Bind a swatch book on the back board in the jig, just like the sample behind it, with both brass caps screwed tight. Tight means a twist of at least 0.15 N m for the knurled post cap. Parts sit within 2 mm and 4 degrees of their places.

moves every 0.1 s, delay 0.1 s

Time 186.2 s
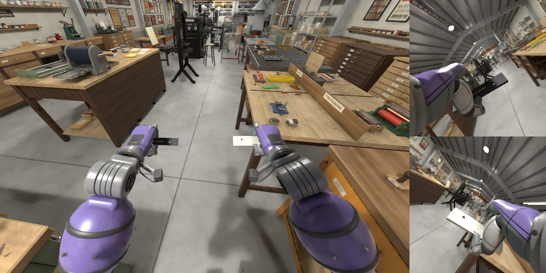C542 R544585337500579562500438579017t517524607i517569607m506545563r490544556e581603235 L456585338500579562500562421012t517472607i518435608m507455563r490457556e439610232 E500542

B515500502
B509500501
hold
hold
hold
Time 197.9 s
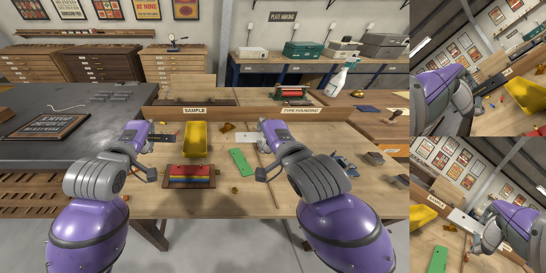C542 R544576332500579562500438579017t517524607i517569607m506545563r490544556e581602239 L456577333500579562500562421012t517472607i518435608m507455563r490457556e439609236 E500542

R499501500t501509497i502490496 Lt501492496i502510495
R491504499498500500500t501513496i502487494 L492501500500502500500t501488494i502513493
R480508499495500500500 L481501500500504500500
R467512499491500500500t500514495i502486494 L469502500500508500500t501487494i503515493
R457515498487500501500t501514495 L460503500500512500500
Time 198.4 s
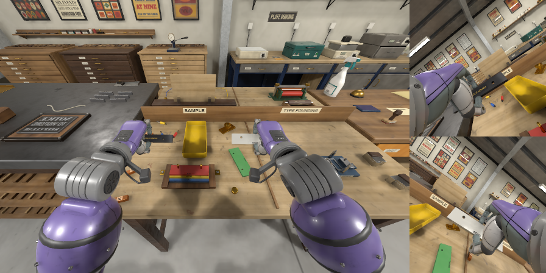C542 R539578332500581559500441581017t517524607i517568607m506545563r490544556e577603241 L452577333502579562497562421012t517472607i517435608m507455563r490457556e433608235 E500542

R452517498484500501500 L454502500500515500500
R451518498483500501500e466495535 L452501499500517499500
R451517498482500501500e479486541 L455501499500516499500e447464479
R451518498481500501500e481482543 L457500499500514499500e459466484
R453518498482500501500e472485532 L467500500500510499500
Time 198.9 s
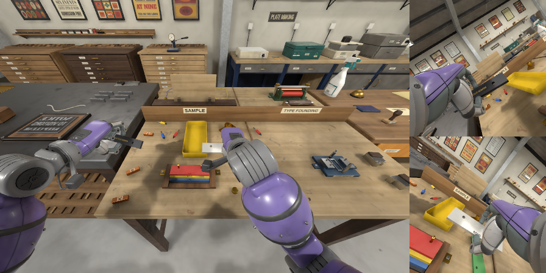C542 R514588330499595533501467595017t517524607i517568608m506545563r490544556e559602259 L429578332518579559476561425011t517472607i519436608m507455563r490457556e401593224 E500542

R453518498482500501500 L476500500500506499500
R455520499484500501500 L487501499500503500500
R458524498486500501500e473491510 L496501499
R473525499490500501500e490494507
R489523500495500501500
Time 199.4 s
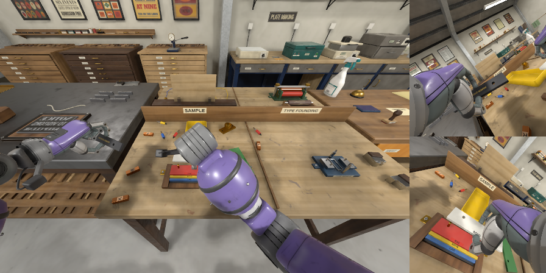C542 R488600328498600501501499600017t517524607i517568608m506545563r490544556e541596270 L418578332524579557468562428011t517472607i519436608m507455563r490457556e394585221 E500542

R497516500
hold
hold
hold
R501503500500498500500
